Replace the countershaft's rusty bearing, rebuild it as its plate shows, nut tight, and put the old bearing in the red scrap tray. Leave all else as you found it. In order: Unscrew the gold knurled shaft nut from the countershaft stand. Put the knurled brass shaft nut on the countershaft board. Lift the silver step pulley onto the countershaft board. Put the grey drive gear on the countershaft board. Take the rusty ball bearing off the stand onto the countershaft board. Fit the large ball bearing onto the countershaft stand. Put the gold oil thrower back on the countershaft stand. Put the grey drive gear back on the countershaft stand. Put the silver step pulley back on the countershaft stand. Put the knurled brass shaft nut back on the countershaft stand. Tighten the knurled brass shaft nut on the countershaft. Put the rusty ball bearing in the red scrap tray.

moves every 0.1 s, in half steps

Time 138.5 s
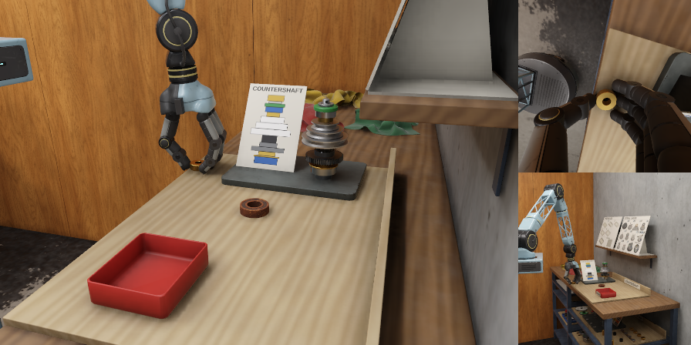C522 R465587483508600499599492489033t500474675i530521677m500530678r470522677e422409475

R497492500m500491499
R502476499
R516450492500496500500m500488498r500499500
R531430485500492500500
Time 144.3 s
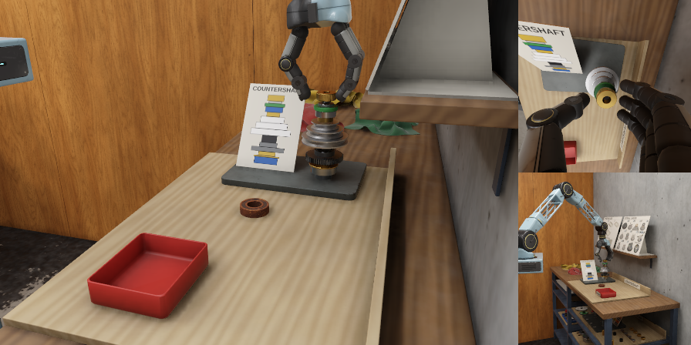C522 R531543460510599498595490472051t500462676i530535678m500536678r470536678e429408456

R474508465503500510500t500504499i500498500
R457514435505500519500t500502500i500499500r500499500e510498461
R479510427504500515500r500499500
R510506443i500492499
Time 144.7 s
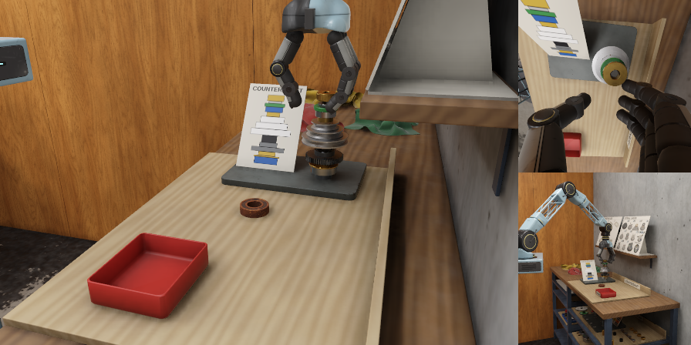C522 R526545449501600500596499472048t500464676i530537678m500535678r470534678e431408449

R540500483
R551500518i500499500
R541502554
R529500583500500500500
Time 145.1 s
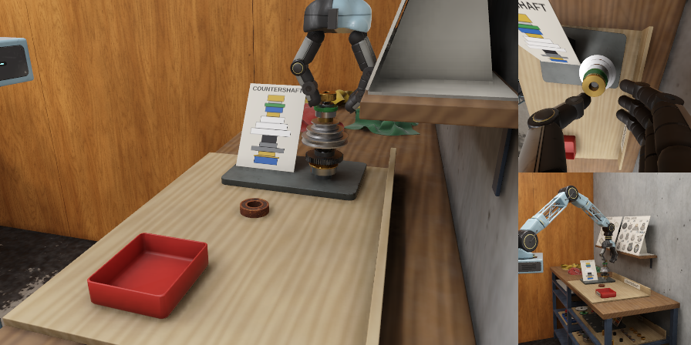C522 R535545452500600500596500472048t500464676i530534678m500535678r470534678e436415450

R524498596
R530498600t500505499
R510502582t500508499
R477500555t500503499
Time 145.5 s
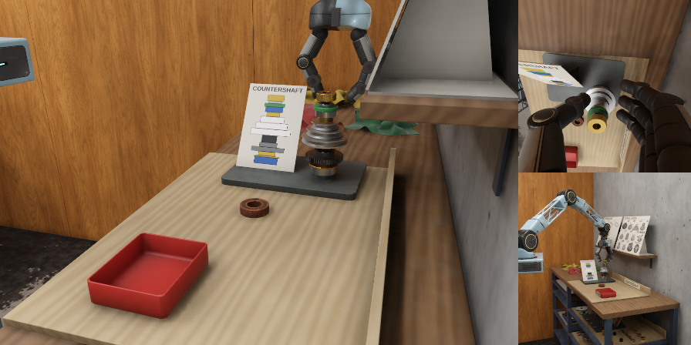C522 R538546473500600500596500472048t500464676i530534678m500535678r470534678e438420459

R454496517t500501500
R449498482
R460500442
R469500412
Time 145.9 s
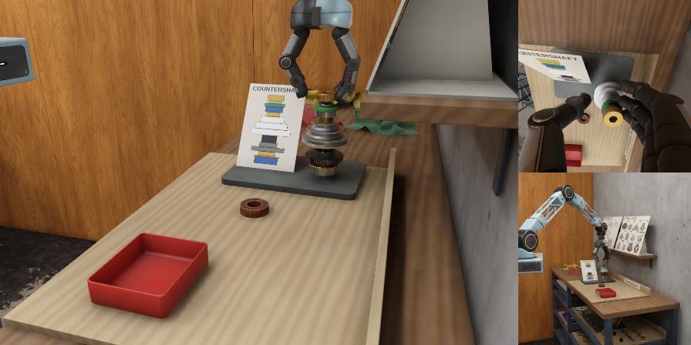C522 R530545467501600500596499473048t500464676i530534678m500535678r470544679e433413458

R465502394r500488499
R466502398m500494499r500491499e488476460
R488502419m500489498r500498500
R515502439i500488499m500496499
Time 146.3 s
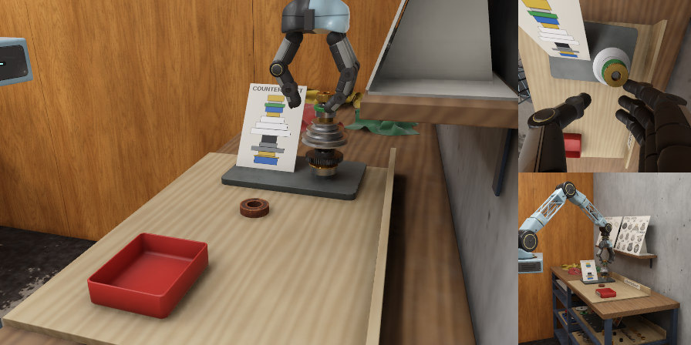C522 R526545448501600501596500472046t500464676i530537678m500534678r470533678e431408449

R542500479m500499500r500501500
R550502516i500498500
R541500557
R530500584i500501500
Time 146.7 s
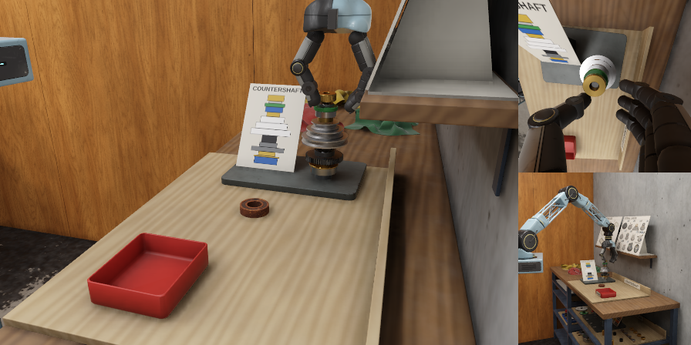C522 R535545452500600500596501472047t500464676i530533678m500534678r470534678e436415450

R526500595
R530500600
R510504579t500507499
R477500555t500503499
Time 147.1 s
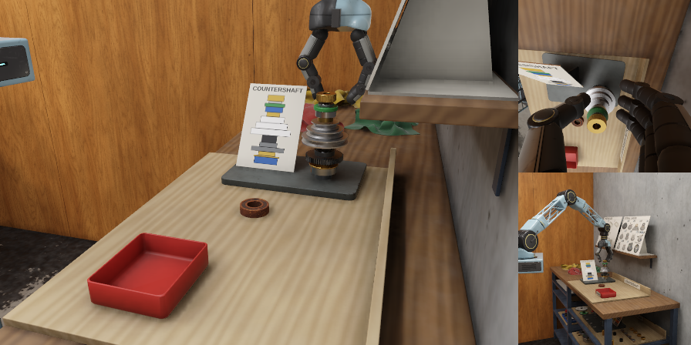C522 R538546473500600500596500472047t500463676i530534678m500534678r470534678e438420459

R454494517t500501500
R448498483
R460500442
R468500410
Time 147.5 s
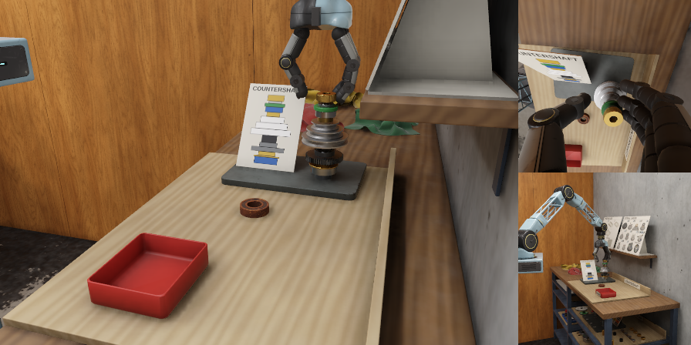C522 R530545467501600500596499473047t500464676i530534678m500534678r470544679e433413458

R465502394r500488499
R466502398r500490499
R488502419m500489499r500497500
R515504439i500488499m500496500r500501500
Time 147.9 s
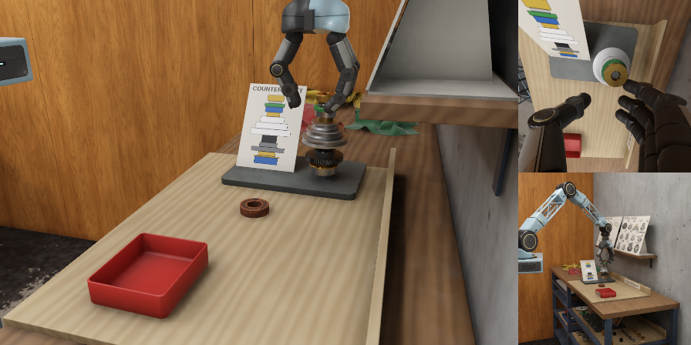C522 R526545448501600501596500472047t500464676i530537679m500534678r470532678e431408448

R542502479i500493499m500499500
R551502515i500498500m500501500e528536516
R540500555
R528498585i500501500
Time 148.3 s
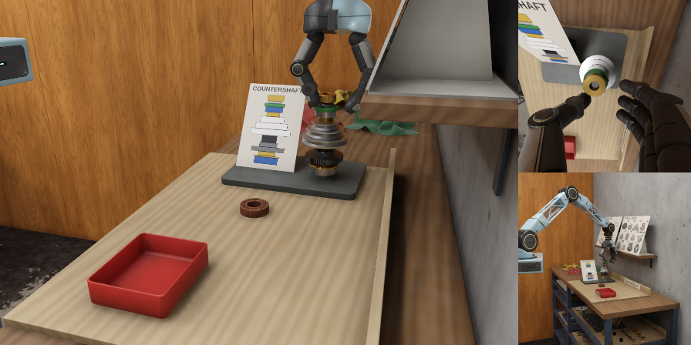C522 R535546454499600500596501472048t500463676i530533678m500534678r470534678e437415450

R526498595
R531498598t500505499
R510504579t500507499
R477502555t500503499
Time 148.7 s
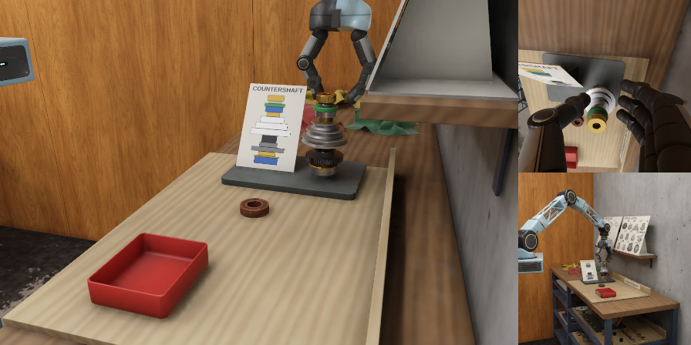C522 R538546473500600500596500472047t500464676i530534678m500534678r470534678e438420459

R454496517t500501500
R446498482
R459500443
R469500412
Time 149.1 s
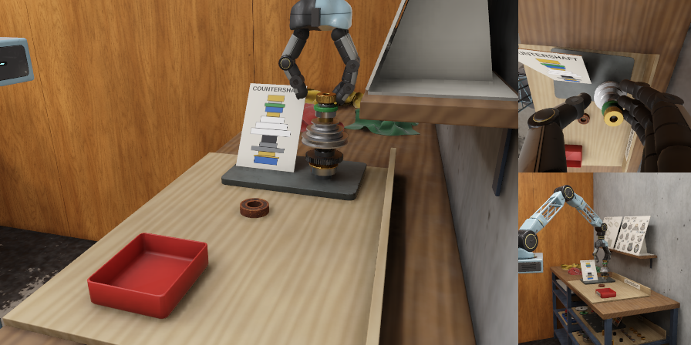C522 R530545470501600500596499473047t500464676i530534678m500534678r470545679e433413458

R467502396r500487498
R466500398m500494499r500490498
R490502418m500489499r500497500
R511502434i500488498m500496499r500501500
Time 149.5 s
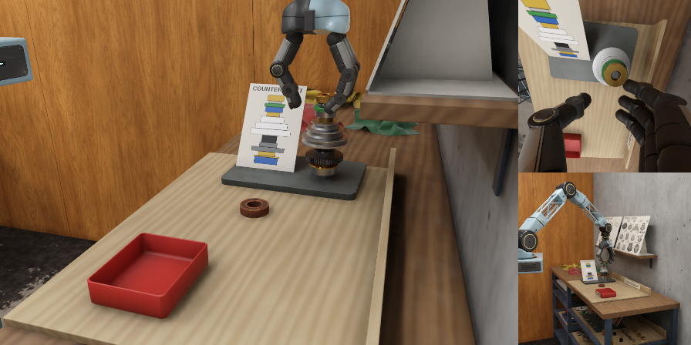C522 R525546450501600501596499472047t500464676i530539679m500535678r470533678e431408448

R517500468
R508500491i500498500r500501500
Rm500501500
Ri500501500
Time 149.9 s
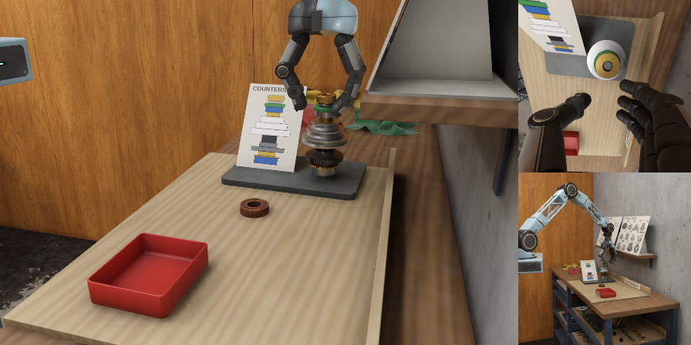C522 R528546446500600500596500472046t500464676i530533678m500533678r470534678e433410446

R503500500
R523500512
R543500527
R541502557e519534533
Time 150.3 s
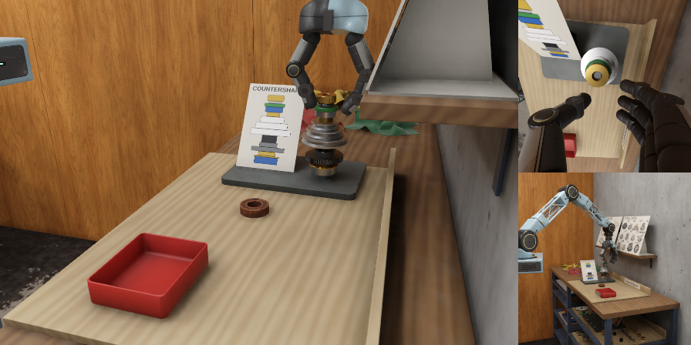C522 R534546450500600500596500472046t500464676i530534678m500534678r470534678e436413448

R529502583e512530547
R523498598
R530498600t500505499
R510504579t500507498
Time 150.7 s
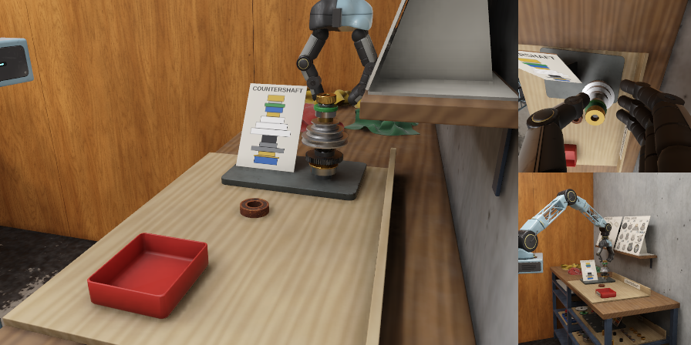C522 R539546470500600500596500472048t500463676i530534678m500534678r470534678e438420458

R477500555t500502499
R454494517
R448498481
R460502442
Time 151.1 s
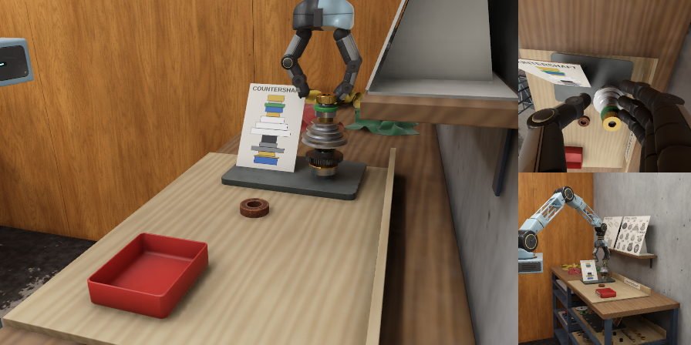C522 R531546472501600500596499473047t500464675i530534678m500534678r470542679e434415460

R469502412
R467502396r500488498
R466500398r500490499
R488502419m500489499r500498500
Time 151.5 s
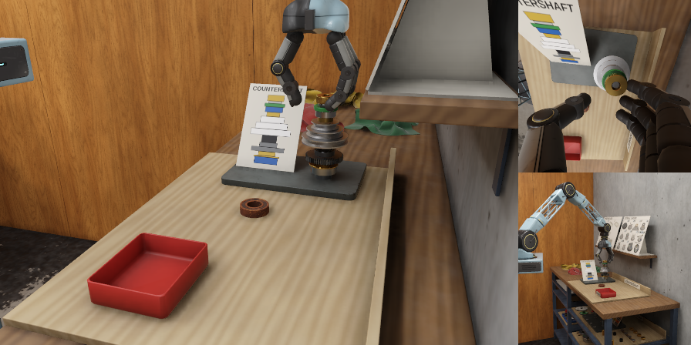C522 R525546452501600500596499472049t500464675i530543679m500536678r470533678e431409451

R515504439i500488499m500496500
R542500479m500499500
R550500516i500498500
R540500555
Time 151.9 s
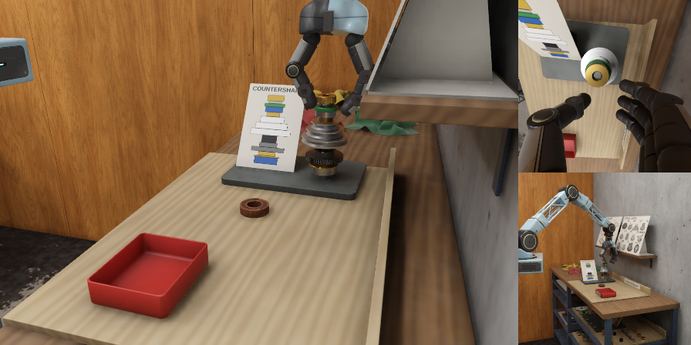C522 R532546448500600501596500472046t500464675i530533678m500533678r470533678e436413448

R530500584i500501500
R526500595e510530554
R529498602
R511502584t500509499
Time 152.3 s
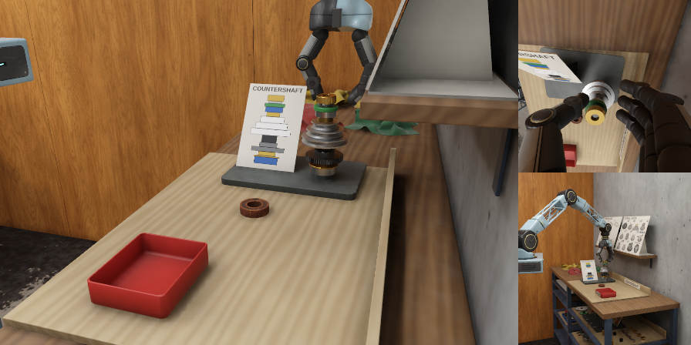C522 R539546470500600500596500472048t500462676i530534678m500534678r470533678e438420457

R477502555t500504500
R456496515t500501500
R451498481
R462500441
